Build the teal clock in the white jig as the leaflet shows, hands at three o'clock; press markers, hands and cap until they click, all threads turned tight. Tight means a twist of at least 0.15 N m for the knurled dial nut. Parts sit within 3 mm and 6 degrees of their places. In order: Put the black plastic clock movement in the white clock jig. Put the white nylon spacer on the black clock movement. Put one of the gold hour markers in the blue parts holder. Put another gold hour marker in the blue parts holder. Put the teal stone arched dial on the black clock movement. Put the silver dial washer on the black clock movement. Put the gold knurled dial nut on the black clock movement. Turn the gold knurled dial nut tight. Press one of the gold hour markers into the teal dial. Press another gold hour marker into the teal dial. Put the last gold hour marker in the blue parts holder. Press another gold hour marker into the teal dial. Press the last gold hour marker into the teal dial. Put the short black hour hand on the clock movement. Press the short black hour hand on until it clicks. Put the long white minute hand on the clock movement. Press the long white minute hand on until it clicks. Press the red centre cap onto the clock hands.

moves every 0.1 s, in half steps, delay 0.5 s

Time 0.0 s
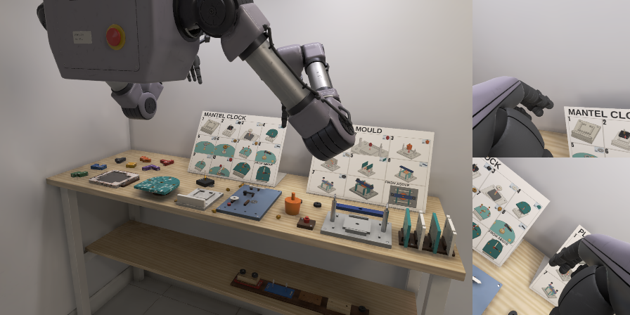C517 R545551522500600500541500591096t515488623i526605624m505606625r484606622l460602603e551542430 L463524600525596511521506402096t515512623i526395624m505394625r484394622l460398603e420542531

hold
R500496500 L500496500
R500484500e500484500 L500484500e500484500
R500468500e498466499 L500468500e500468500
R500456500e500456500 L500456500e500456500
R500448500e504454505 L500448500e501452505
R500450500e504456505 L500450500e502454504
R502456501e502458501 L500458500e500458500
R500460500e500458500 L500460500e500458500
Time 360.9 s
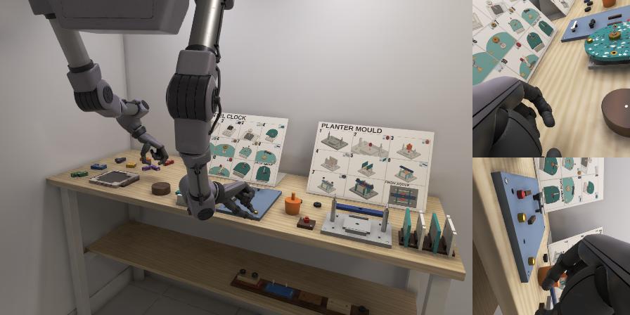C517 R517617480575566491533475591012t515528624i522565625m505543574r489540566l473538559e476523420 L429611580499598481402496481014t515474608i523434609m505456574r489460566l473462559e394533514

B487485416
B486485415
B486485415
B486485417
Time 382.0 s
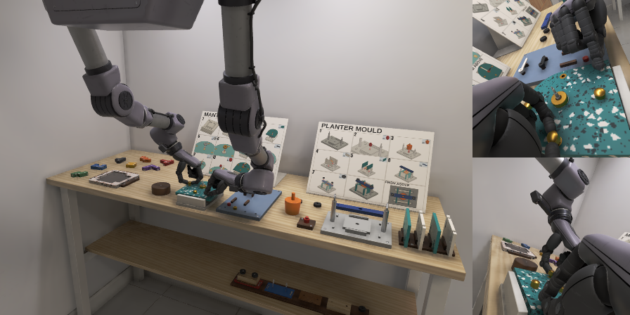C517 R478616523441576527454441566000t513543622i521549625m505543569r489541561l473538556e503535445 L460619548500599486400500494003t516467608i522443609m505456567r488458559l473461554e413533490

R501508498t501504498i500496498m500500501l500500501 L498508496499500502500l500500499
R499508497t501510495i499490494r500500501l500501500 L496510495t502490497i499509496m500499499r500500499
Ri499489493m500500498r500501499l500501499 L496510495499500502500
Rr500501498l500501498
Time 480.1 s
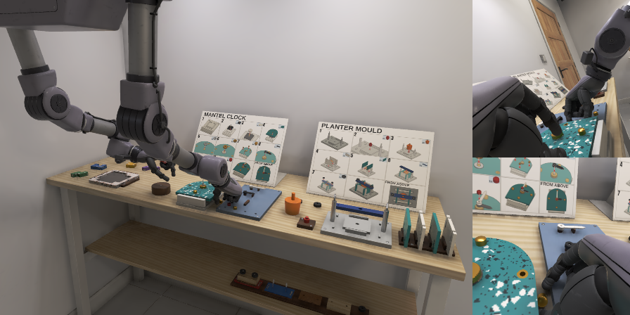C517 R490626529474590536578498563013t515527625i522566626m505543574r489540566l473538559e447538440 L442607538559576474420559489006t515468624i522439625m505456574r489460566l473462559e365537493

R501500498500498500500t500502500i500498500
R501498498500496500500t500503499i500497499
R500498500500494500500t500506499i499494499m500500498r500500497l500500498
Rt500506499m500500497
Rt500499501i500501501m500500501r500500501l500500501
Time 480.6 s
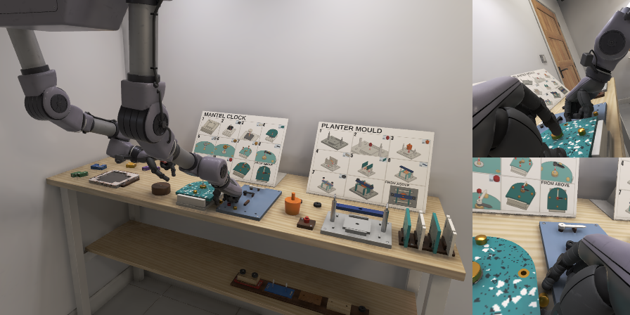C517 R490626529474590535578498563013t515527624i522566626m505543574r489540566l473538559e447538441 L442607538559576474420559489006t515468624i522439625m505456574r489460566l473462559e365537493

R500502500t500499500i500501500m500500502r500500502
R499504502t500497501i500502501
R499504502t500499500
R499504502
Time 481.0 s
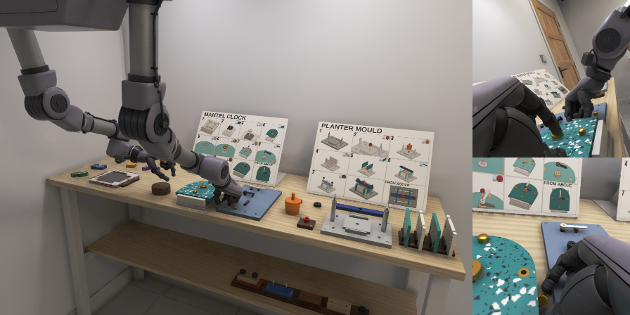C517 R490626529472590535576498565005t515532624i522561625m505543572r489540564l473538558e448538440 L442607538559576474420559489006t515468624i522439625m505456574r489460566l473462559e365537493

hold
hold
hold
hold
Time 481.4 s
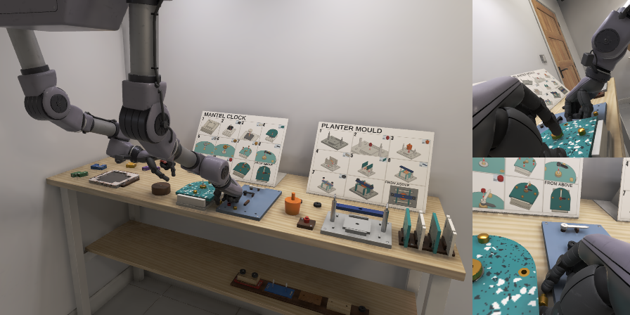C517 R490626529473590535576498565008t515530624i522563626m505543574r489540566l473538560e448538441 L442607538559576474420559489006t515468624i522439625m505456574r489460566l473462559e365537493

R500502500t500501500i500497499
Rt500504500i500494499
hold
Rt500505500i500496500
Rt500502499i500499499
Rt500506498i500496498m500500497r500500498l500500498
Rr500500497
Rt500506499i500495499m500500497l500500497
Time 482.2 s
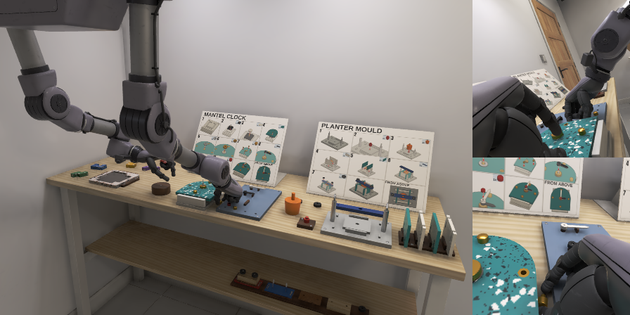C517 R490626529472590534576498565006t516531624i522559625m505543574r489540566l473538560e448538441 L442607538559576474420559489006t515468624i522439625m505456574r489460566l473462559e365537493

Rm500500497r500500497
Rm500500497r500500497l500500498
Rm500500497l500500498
R498500499m500500497r500501498
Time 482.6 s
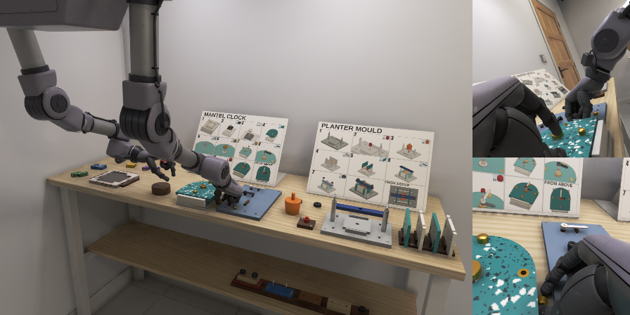C517 R490626529472590534576498565004t516532624i521558625m505543573r489541565l473538559e448538441 L442607538559576474420559489006t515468624i522439625m505456574r489460566l473462559e365537493

R499498497
R501496498t500505499i500496499r500501499l500501499
R504494498t501503499i500497499
R502492497i500497499m500500501
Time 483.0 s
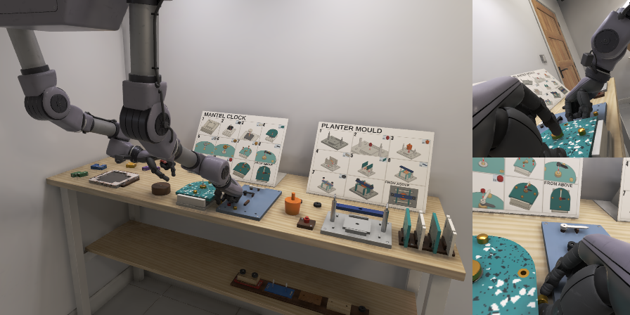C517 R490626529473590535576498565002t516534624i521557625m505544569r489541561l473538556e448538441 L442607538559576474420559489006t515468624i522439625m505456574r489460566l473462559e365537493

Rr500500501
Rt500501500
hold
Rt499497501i500503501m500500507r500498506l500499505
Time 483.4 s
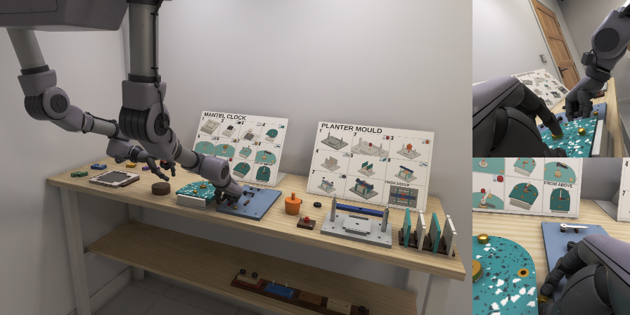C517 R490626529472590535576498565000t515535624i521556625m505544567r488542559l473538554e448538440 L442607538559576474420559489006t515468624i522439625m505456574r489460566l473462559e365537493

Rt499501501i500500502
Rt499502501
Rt500504500i500496500l500500502
Rt500501500i499496500
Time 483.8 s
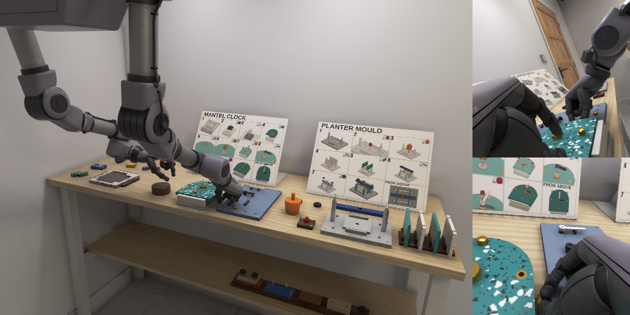C517 R490625528473590535576498565000t516537623i521554624m505544567r488542560l473539554e448538439 L442607538559576474420559489006t515468624i522439625m505456574r489460566l473462559e365537493

Rt501502499i500497499
R500500500t500501500i500499500l500500499
Rt500499500i500502500
R501500498i500503500
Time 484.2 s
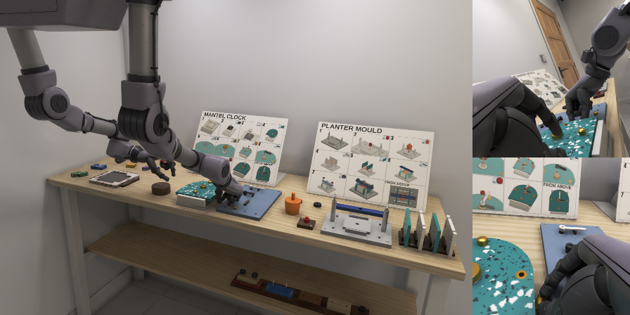C517 R490625528472590535576498565000t515537625i521555626m505543574r489540566l473538559e448538439 L442607538559576474420559489006t515468624i522439625m505456574r489460566l473462559e365537493

Rt500498500i500503500
R500500500t500498500i500503500
Rt500495500i500506500l500500501
Rt500493500i501508500
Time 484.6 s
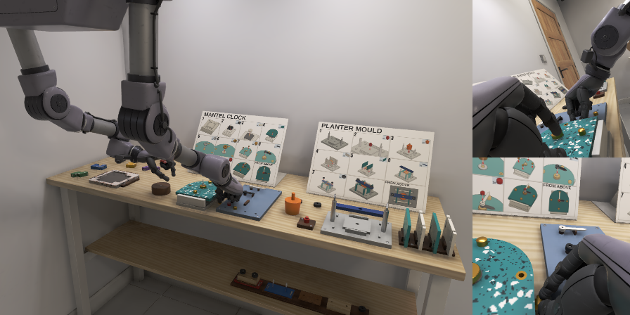C517 R490625528472590535576498565000t515537624i521553626m505544574r489540566l473538559e448538439 L442607538559576474420559489006t515468624i522439625m505456574r489460566l473462559e365537493

Rt500491500i501509500
Rt500495500
hold
hold
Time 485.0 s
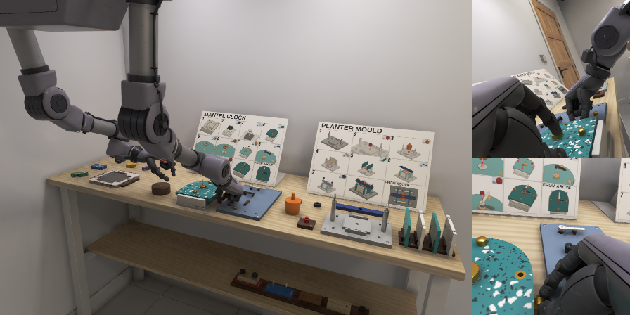C517 R491625528472590535576498565000t515535624i521556626m505544574r489540566l473538559e448538439 L442607538559576474420559489006t515468624i522439625m505456574r489460566l473462559e365537493

hold
hold
R500498500
hold
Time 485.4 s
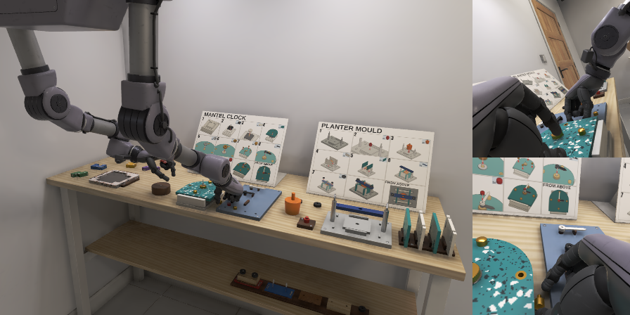C517 R491625528473590535576498565012t515527624i522565626m505544574r489540566l473538560e448538439 L442607538559576474420559489006t515468624i522439625m505456574r489460566l473462559e365537493

hold
R502502501497494501500
R503500502496488502500
R504498505492482505500
R502498504490478505500
R503498507490478505500
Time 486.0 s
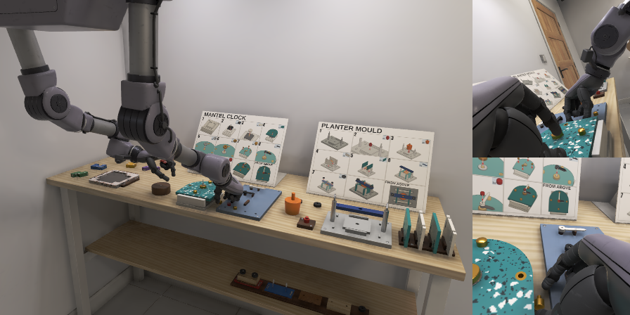C517 R491624528473590535576498565013t515527624i522566626m505544574r489540566l473538560e448538439 L442607538559576474420559489006t515468624i522439625m505456574r489460566l473462559e365537493

R502498504492482505500
hold
hold
hold
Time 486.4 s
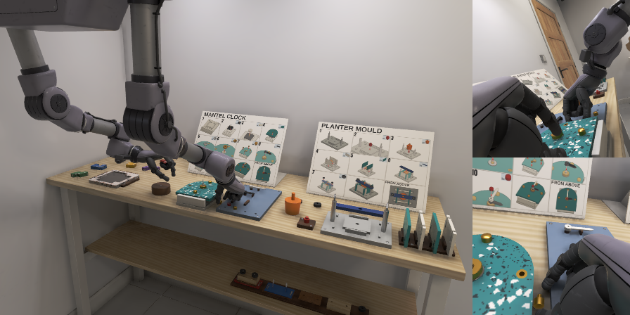C517 R491624529466591525566505575013t515527624i522566626m505544574r489540566l473538560e452539440 L442607538559576474420559489006t515468624i522439625m505456574r489460566l473462559e365537493

hold
R499504502
R498508503500498500500
R496508502
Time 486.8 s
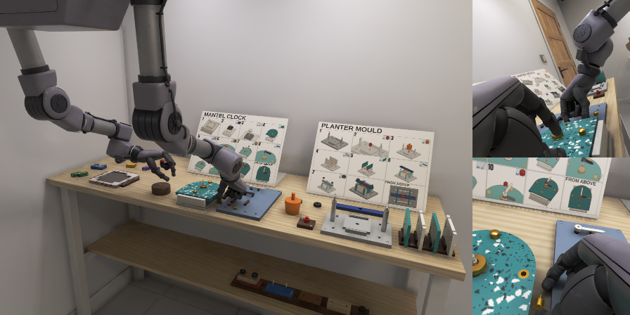C517 R491624529463591520561508579013t515527624i522566626m505544574r489540566l473538560e455539441 L442607538559576474420559489006t515468624i522439625m505456574r489460566l473462559e365537493

R497508501
R496510502
R498508503
R499504502
hold
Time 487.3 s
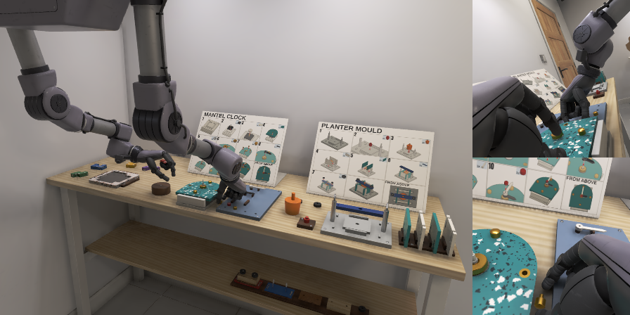C517 R491625529463591520561508579013t515527624i522566626m505544574r489540566l473538560e455539442 L442607538559576474420559489006t515468624i522439625m505456574r489460566l473462559e365537493

Ri500501500
hold
hold
R498500499i500501500
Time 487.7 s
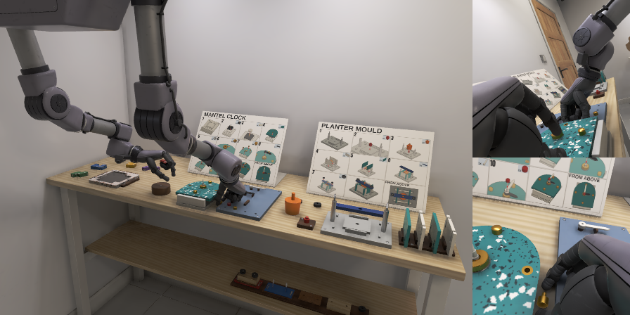C517 R490627530463591520561508579012t515527624i522565625m505544574r489540566l473538560e456538443 L442607538559576474420559489006t515468624i522439625m505456574r489460566l473462559e365537493

R498498499
R499498502497498501500i500501500
R501498503496496502500
R501500503496498502500i500499500
Ri500499500
R498502499
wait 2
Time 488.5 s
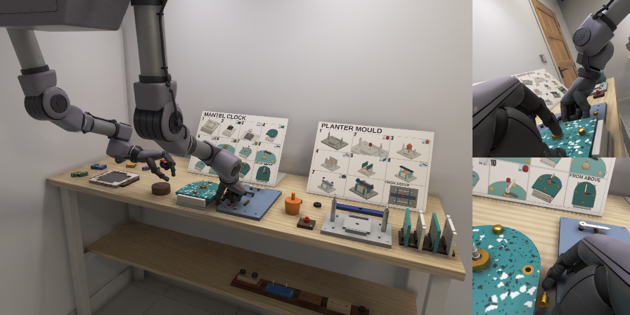C517 R490626530462591518560509580013t515527624i522566625m505544574r489540566l473538560e456538444 L442607538559576474420559489006t515468624i522439625m505456574r489460566l473462559e365537493

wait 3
R501502498
R499504497
hold
Ri500501500
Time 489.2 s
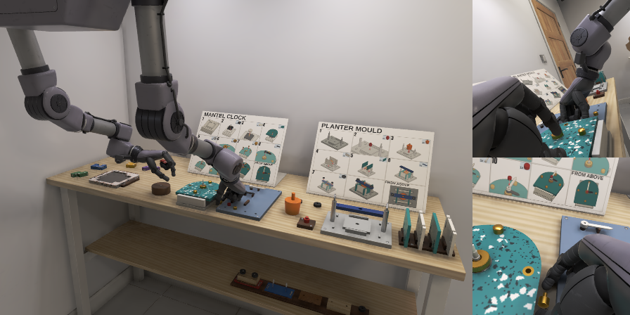C517 R490627530461590518559510580012t515527624i522565625m505544574r489540566l473538560e456538444 L442606538559576474420559489006t515468624i522439625m505456574r489460566l473462559e365537493

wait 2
R499502497i500501501
Rt500502500i500500501
Rt500506500i499496500
R500502500i499494500
Rt500505500i499494500
Rt500505500i499494500
Rt501502499i500497499
Rt501506498i500493497m500500498r500501498l500500498
Rm500500497r500500497
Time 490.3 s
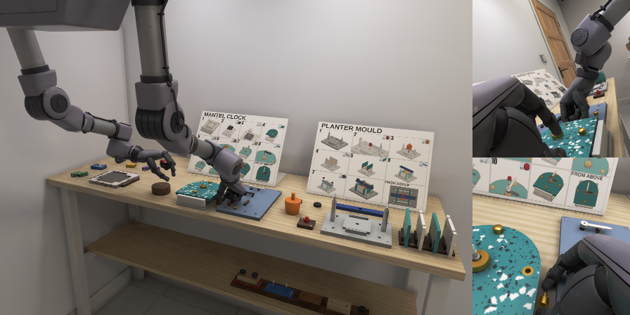C517 R490626530461590517559510580007t515532625i522563626m505544574r489540566l473538560e456538444 L442607538559576474420559489006t515468624i522439625m505456574r489460566l473462559e365537493

Rt501507498i500493498m500500497l500500497
Rt501505499i500495499m500500497r500500497
Rm500500497l500500498
Rm500500497r500501498l500501498
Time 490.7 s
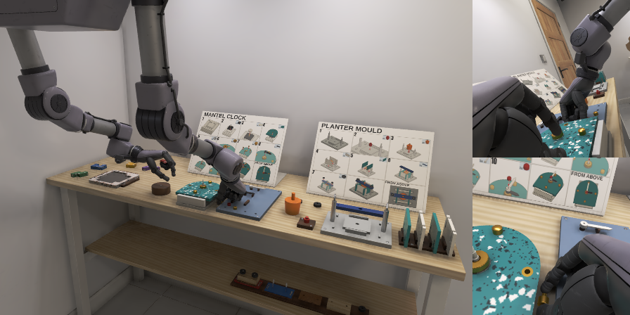C517 R490627530461590517559510580004t515533624i522561626m505544574r489540566l473538559e456538444 L442607538559576474420559489006t515468624i522439625m505456574r489460566l473462559e365537493

hold
hold
R499498497t501507498i499494498r500500499
R501496498m500500499l500500499
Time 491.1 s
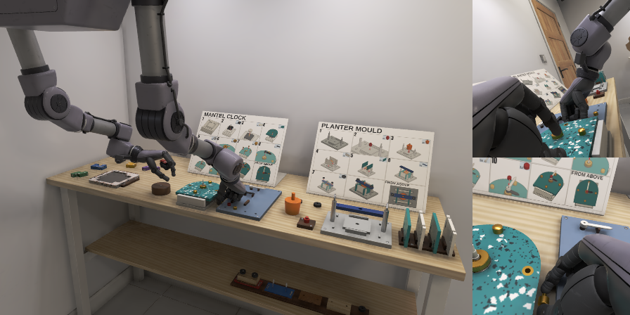C517 R490627530461590517559510580004t515533624i522560626m505544570r489540562l473538556e456538444 L442607538559576474420559489006t515468624i522439625m505456574r489460566l473462559e365537493

R503496499t501506498r500501499
R503496502t501504499i500495499
R500498500
R500498500m500500501l500500501
hold
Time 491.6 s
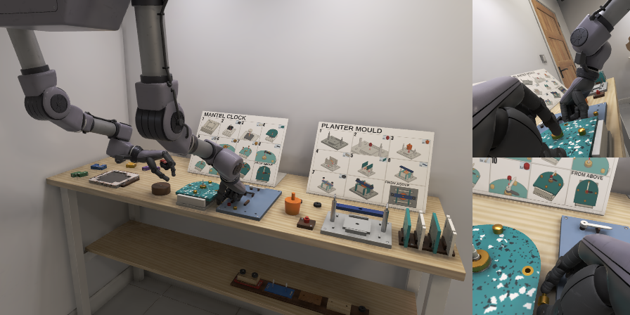C517 R490626529461590517559511580004t514533624i522560626m505544568r489541560l473539555e456538444 L442607538559576474420559489006t515468624i522439625m505456574r489460566l473462559e365537493

Rr500499501
hold
hold
hold
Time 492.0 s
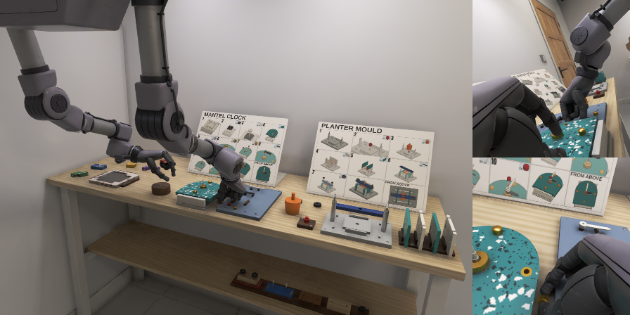C517 R490626529461591517559510580000t515536624i521557625m505544567r488542560l473539554e456538444 L442607538559576474420559489006t515468624i522439625m505456574r489460566l473462559e365537493

R502498501
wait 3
R500502500507498497500
R501504503512498496500
R502504504510498495500
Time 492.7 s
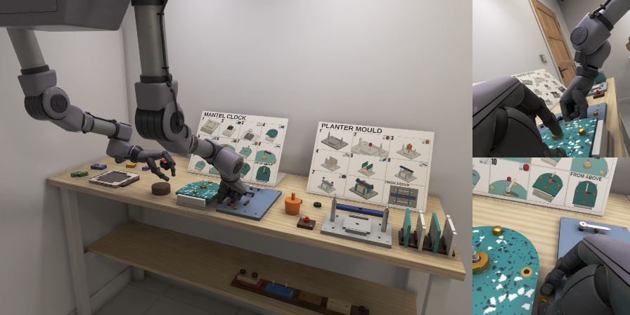C517 R490625530461590517559510580000t515535624i521557625m505544568r489541561l473539555e456538444 L442607538559576474420559489006t515468624i522439625m505456574r489460566l473462559e365537493

R503502507509498493500
R504502509506498494500
R504502509
R503502511501498498500
R502502513502498497500
